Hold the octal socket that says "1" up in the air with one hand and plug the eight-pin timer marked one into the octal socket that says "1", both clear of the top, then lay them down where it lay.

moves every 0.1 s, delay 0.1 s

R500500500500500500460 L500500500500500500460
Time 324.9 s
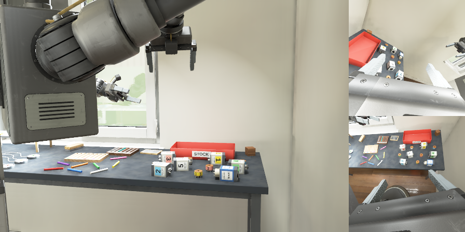C507 R497495469500574567600497503110e540446379 L453521584588519457468457416110e349528572

R503501500502500501460e499499490 L504502497501499501460
R509503501505500502460e498500477 L509505492502498502460
R518506502511500503460e501512462 L519510483504497505460
R527509502516500505464e509537454 L530516474506495508467
R534511503520500506500e513560450 L538520468507493510500
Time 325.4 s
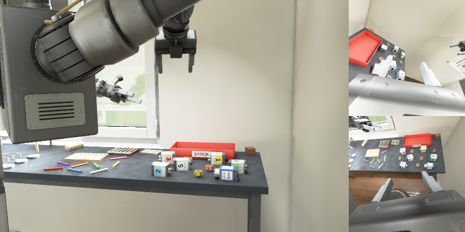C507 R500496470499570571600499503077e540447372 L456523582589522459471458414075e351530571

R538512503521500507500 L541522465508492511500
R538512503522500507500 L541523465508492511500
R537512503522500507500 L540523465508492511500
R537511503522500506500 L539523465508492511500
R538511503522501506500 L540523465508491512500e552502509
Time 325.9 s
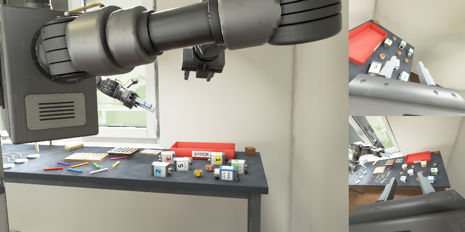C507 R518502471492540591599509505056e542477350 L477534564587544475490467406056e363535573

R539511502522501507500 L540522466509492512500e557496511
R539511502522500507500 L540522466509492511500e562487511
R538511501523500507500 L539522466508492511500e565481511
R538510501523500506500 L539522465508492511500e573474507
R538511501523500507500 L538522465508492512500e580468502
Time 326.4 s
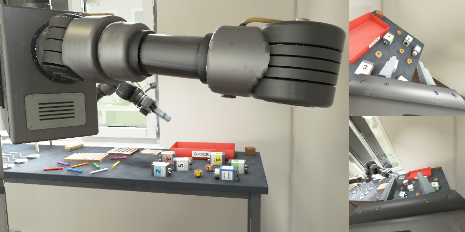C507 R536507472490505599598517509056e538498340 L496545547579561494508480402056e390532577

R538511501522500506500 L538522465508492512500e585463495
R538512500522500507500 L537521467508493511500e584459486
R537511499522501507500 L534520469508493511500e582456478
R536510499522501507500 L528516475507494509500e567459477
R535510500521500506500 L519511482505496507500e547468481
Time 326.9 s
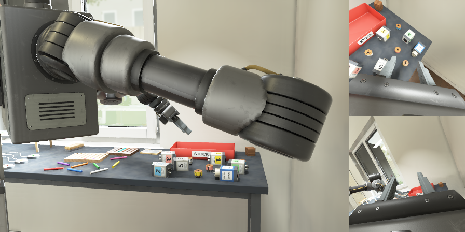C507 R555512471492469595596522515056e536515346 L513555531567573512522495403056e428515573

R529508500517500505500 L510507490503498504500e526479488
R520506501512500504500
R511502501508501503500
R504501500
hold
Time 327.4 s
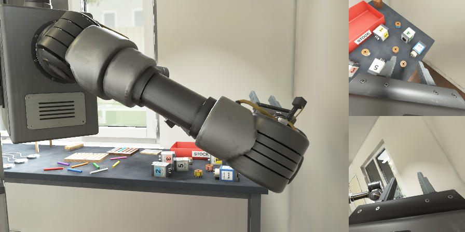C507 R565515471495449586595524521056e535530358 L517557528563576517525500403056e441506567

R500500500500500500500
hold
hold
R500504500e501504500 L500505500e501505500
R500512500e501511500 L500513500e501513500
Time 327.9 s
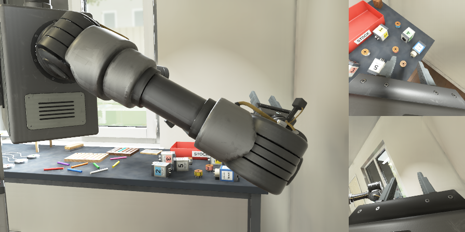C507 R566516471495448586595525520056e534531359 L517557528563576516525500403056e441506567

R500522500e501520500 L500522500e500521500
R500528500e499526501 L500528500e499527500
R500530500e499528501 L500529500e499529500
R500529500e499527501 L499528500e499528500
R500525500e500525501 L500525500e500525500
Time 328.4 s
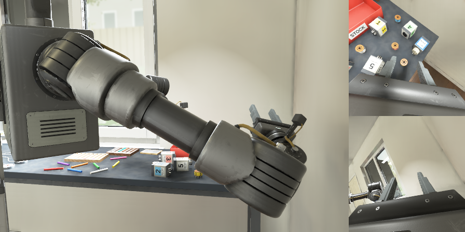C507 R566527471495449586595525520056e534540359 L517569528563576516525500403056e441516567

R499524500e500524500 L500525500e500524500
R499522500e500524500 L500523500e500523500
R499518500e501521499 L499518500e501520500
R500510500e501514498 L499510500e502512500
L500503500
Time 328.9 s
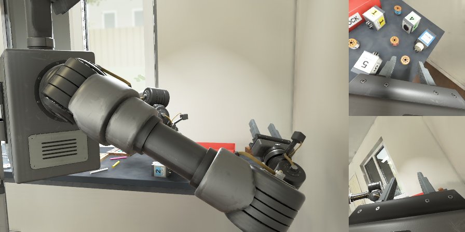C507 R565538471495448586595525521056e534552359 L517580528563576517525500403056e441527567

hold
hold
hold
hold
L502507501500499500500e500499500
L505515502e499499501
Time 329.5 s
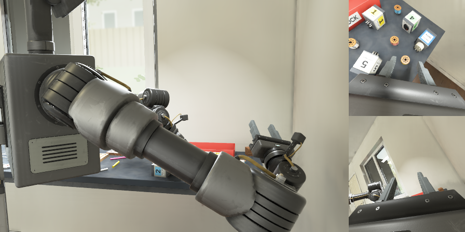C507 R566538471495448586595525521056e535553359 L517580528563576516525500403056e441528567

L509525503e498503501
L511531504e496513499
L511532504
L509527503
L506518502
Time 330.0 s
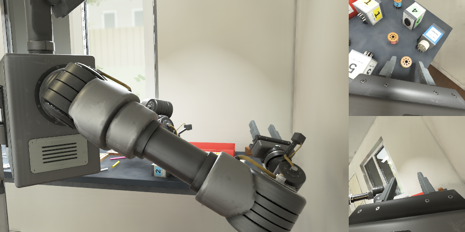C507 R566538471495448586595525520056e535553359 L521591529563576517526500403056e441532567

L504511501
L502505501
hold
hold
L500500499500500500460
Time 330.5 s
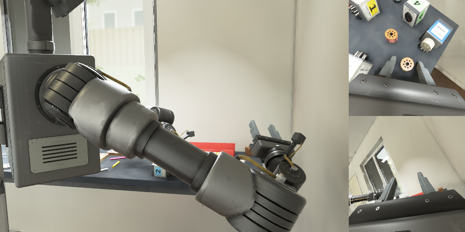C507 R566538471495448586595525520056e535553359 L523596530563576517526500403056e439536567

L500500499500500500460
L500500500500500500460
L499500500500500500461
hold
hold
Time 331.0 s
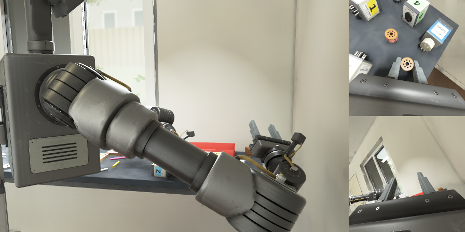C507 R566538471495448586595525521056e534553359 L523596530563576517526500403031e439536567

L500498500
L500493500
L501485500499500500500
L502474499497499500500
L504465499494499500500
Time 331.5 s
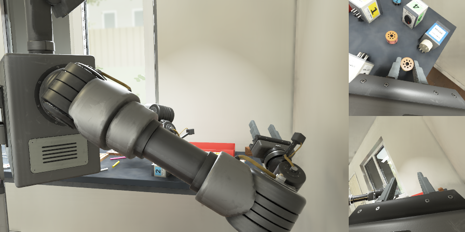C507 R566538471495448586595525521056e534553359 L523593529563576516526499403031e440534567

L507461497489499500500
L510461497484499500500
L512463496481499500500
R499500501 L513463496480498499500
R496500506 L513464495479498499500
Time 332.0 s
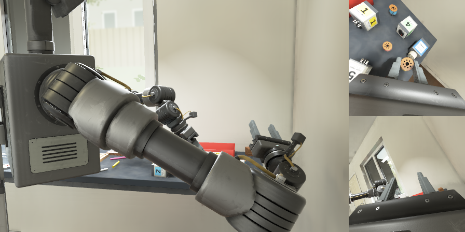C507 R566538471495448586595525521056e534553359 L527575528562578500528478407031e440525569

R491501514 L513463495479498499500
R483502527 L513463495479499499500
R475503538 L513463495479499499500
R471504544 L514463496479498499500
R470503546 L514462496479498499500
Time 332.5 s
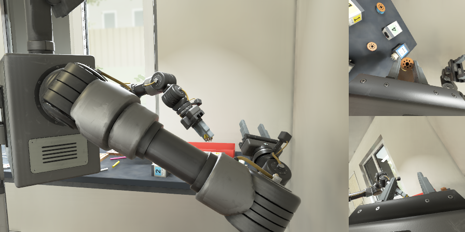C507 R559539482495448585595525521056e535555364 L533558525563573476530448420031e438521571

R472503545 L514462496479498499500
R472502544 L513462495479499499500
R475501541 L512464496480499499500
R478498539e499502534 L512466496482499499500
R482496534 L509473497486499500500
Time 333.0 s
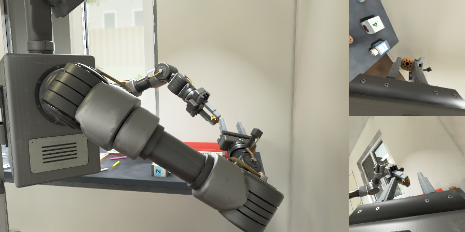C507 R546540503495448585595525521056e534560381 L540540523565561455532424443031e439518571

R486495529 L506482498490499500500
R490496521 L503491499
R494497514
R497498506
hold
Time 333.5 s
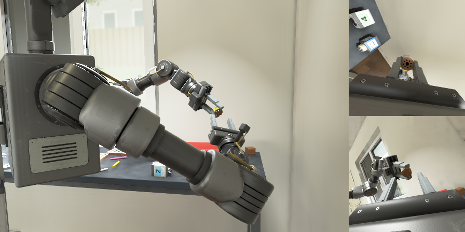C507 R541538514495448586595525521056e534561393 L542534523565555448532418453031e441517570

hold
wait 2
R499495507
R498491514500499500500
R498487520
R498487521
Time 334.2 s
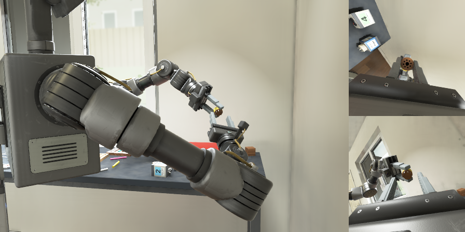C507 R541536518494448585595524521056e534560395 L542534523565556449532418453031e441517570

R498489518
R499492512
R499496506
hold
hold
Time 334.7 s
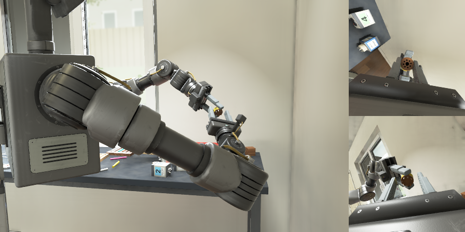C507 R540532524494448585595525521056e534558402 L542534523565556449532418453031e441517570

R500500500500500500460
R500500500500500500460
R500500500500500500460
R500500500500500500460
hold
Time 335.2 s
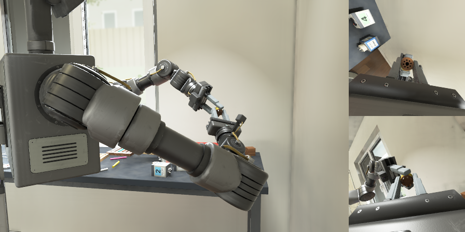C507 R540532524494448586595525521031e534558402 L542534523565556448532418453031e441517570

L500499500
L500499500500500500524
hold
hold
hold
L499500500
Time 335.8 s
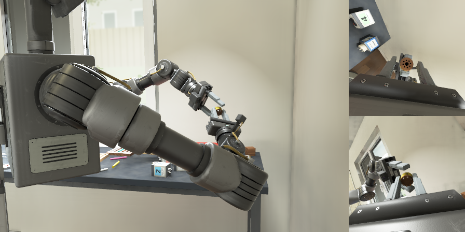C507 R540532524494448586595525521031e534558402 L542534523565556449532418453055e441517570

L497497504
L495493510
L491488519501501499500
L489488525503502499500
L489493530506503500500
L492501530509505500500
